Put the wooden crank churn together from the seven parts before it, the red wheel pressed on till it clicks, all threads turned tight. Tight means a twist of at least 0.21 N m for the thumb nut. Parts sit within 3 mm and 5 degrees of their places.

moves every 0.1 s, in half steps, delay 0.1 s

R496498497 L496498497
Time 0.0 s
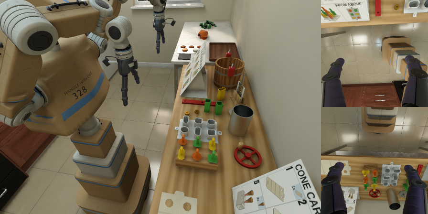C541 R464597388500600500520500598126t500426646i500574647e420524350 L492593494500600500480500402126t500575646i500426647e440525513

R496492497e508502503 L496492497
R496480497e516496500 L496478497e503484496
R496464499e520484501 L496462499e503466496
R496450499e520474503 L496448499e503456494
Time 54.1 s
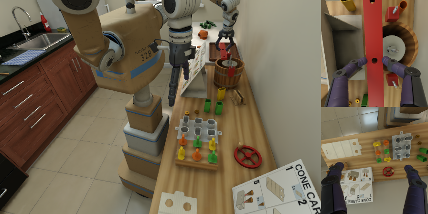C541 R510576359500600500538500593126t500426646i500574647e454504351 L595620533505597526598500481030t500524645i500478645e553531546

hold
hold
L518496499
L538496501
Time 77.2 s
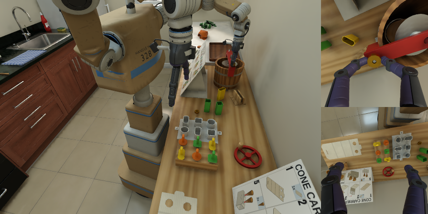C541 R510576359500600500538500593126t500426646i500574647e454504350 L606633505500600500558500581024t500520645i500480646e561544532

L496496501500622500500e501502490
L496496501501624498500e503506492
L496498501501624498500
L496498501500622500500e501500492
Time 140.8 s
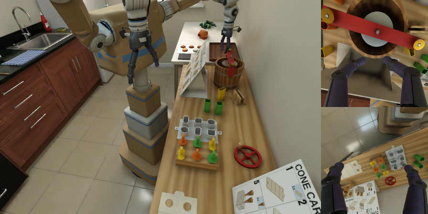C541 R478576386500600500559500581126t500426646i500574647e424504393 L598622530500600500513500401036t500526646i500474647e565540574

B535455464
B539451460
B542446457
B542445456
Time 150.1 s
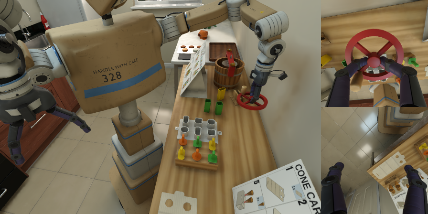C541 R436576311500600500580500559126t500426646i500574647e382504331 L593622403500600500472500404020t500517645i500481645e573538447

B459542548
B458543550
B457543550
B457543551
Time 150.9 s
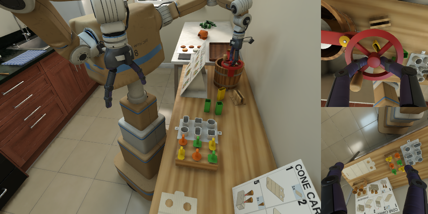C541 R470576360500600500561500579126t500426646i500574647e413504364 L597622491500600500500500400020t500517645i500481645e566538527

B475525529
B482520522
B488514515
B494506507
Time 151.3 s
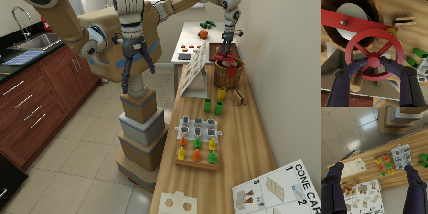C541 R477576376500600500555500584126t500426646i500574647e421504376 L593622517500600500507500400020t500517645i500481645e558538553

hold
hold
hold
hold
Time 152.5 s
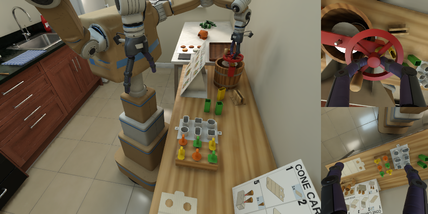C541 R478576376500600500554500584126t500426646i500574647e421504378 L606622509500600500507500400020t500517645i500481645e559541537

L496496501
hold
hold
hold
hold
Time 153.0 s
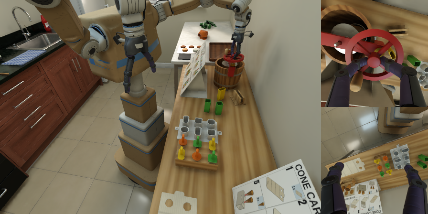C541 R478576377500600500554500584126t500426646i500574647e421504378 L606622509500600500507500400020t500517645i500481645e559541535

L494496503i500551460
hold
hold
hold
L499496520
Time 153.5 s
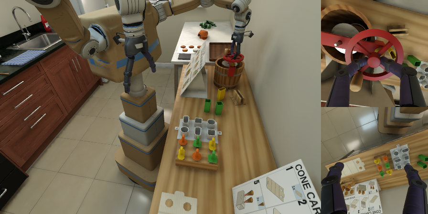C541 R478576377500600500554500584126t500426646i500574647e421504378 L606622509500600500507500400020t500517645i500481645e559541536

L505496541500500502500
L510498564
L513498572502500502500
L511498570504500503500
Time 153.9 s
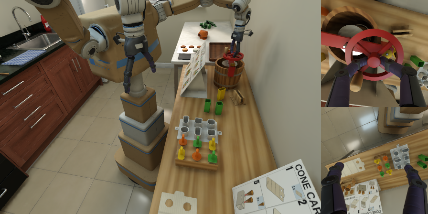C541 R477576377500600500554500584126t500426646i500574647e421504378 L608622516499600500507500400020t500517645i500481645e559541540

L508498560
L506502549502500502500
L503504539
L500508528
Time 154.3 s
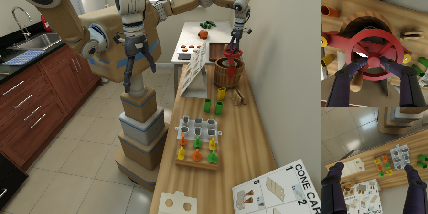C541 R478576377500600500554500584126t500426646i500574647e421504378 L611623529497600501507501400020t500517645i500481645e560542543

L498512518
L497514510
L496512503
L496512499
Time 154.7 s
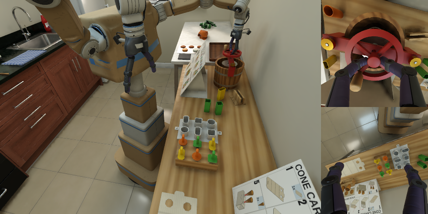C541 R478576377500600500554500584126t500426646i500574647e421504378 L612626533497600502506502400020t500517645i500481645e560544544

L494512499
L494514499
L494516501
L494516499
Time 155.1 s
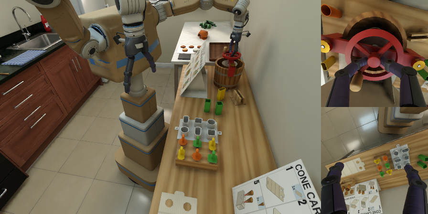C541 R478576377500600500554500584126t500426646i500574647e421504378 L612629533497600502507502400020t500517645i500481645e561546545

L494516499
L494518499
L496524501
Lt500464478i500551463
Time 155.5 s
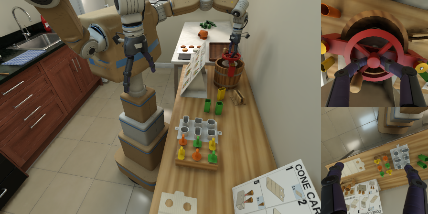C541 R477576377500600500554500584126t500426646i500574647e422504378 L611631533498600502507502400019t500517644i500481645e561548545

hold
hold
hold
L497510504
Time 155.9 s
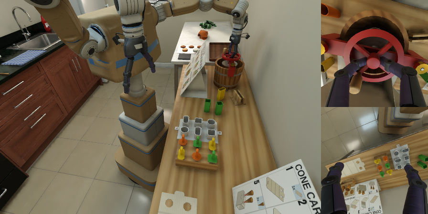C541 R477576376500600500554500584126t500426646i500574647e422504378 L611632533498600502507502400019t500517644i500481645e561548544

L499504504t500472485i500542476
L499500504t500490496i500516495
L497498504t500501500i500499500
L496496503t500503500i500498500
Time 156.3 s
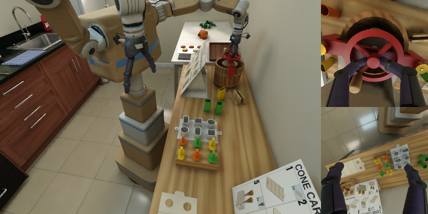C541 R478576376500600500554500584126t500426646i500574647e422504378 L612632533497600502507502400021t500517644i500480645e561548544

L496492501i500498500
L496476501t500501500
L494456501
L483434504
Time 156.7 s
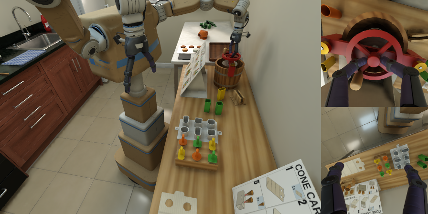C541 R478576377500600500554500584126t500426646i500574647e422504378 L612629533497600502507502400027t500520644i500477646e561547544

L467424506t500507500i500495500
L440430510t500516501i500486501
L417442517t500516501i500486501
L409460520t500511501i500489501
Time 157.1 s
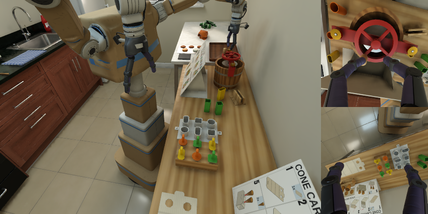C541 R478576377500600500554500584126t500426646i500574647e421504378 L604615535498600501507502400043t500530645i500470646e557537552

L413478519t500505501
L432490511
L451496508
L473498503t500501500i500499500
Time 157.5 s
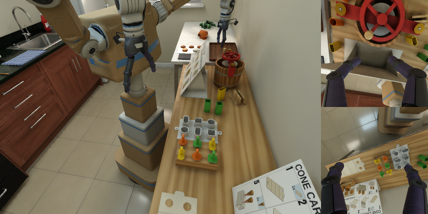C541 R477576377500600500554500584126t500426646i500574647e422504378 L589611538498600502506502400059t500538646i500463647e551533570

L488498502
hold
hold
hold
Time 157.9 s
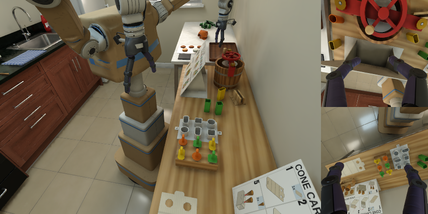C541 R478576377500600500554500584126t500426646i500574647e422504378 L587611539497600502507502400060t500539646i500462647e550533572

hold
hold
hold
hold
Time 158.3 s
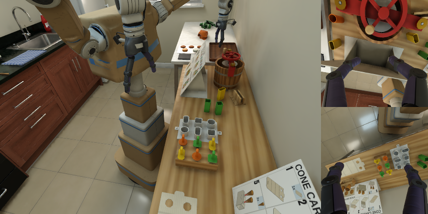C541 R478576377500600500554500584126t500426646i500574647e422504378 L587611539497600502507502400060t500539646i500462647e550533572

hold
hold
hold
hold
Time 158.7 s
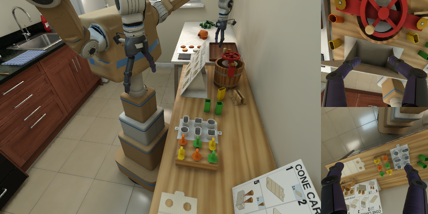C541 R478576377500600500554500584126t500426646i500574647e422504378 L587611539497600502507502400060t500539646i500462647e550533572

done
